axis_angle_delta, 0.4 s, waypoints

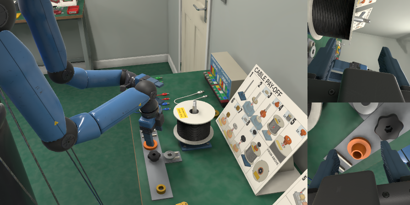R 431 57 883, 12 16 -98, -55 -81 -20, 70. L 482 226 960, 63 -77 0, 0 0 100, 72. Base. Camera 325 -858 1630, 10 83 -54, 99 -14 -4

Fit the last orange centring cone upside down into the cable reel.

right position: -1.4 3.3 -2.6; rotation: -0.81 0.59 0.03 11.7
left position: 0.0 0.0 0.0; rotation: -0.32 -0.34 0.89 0.1
base: 0.0 0.0 0.0
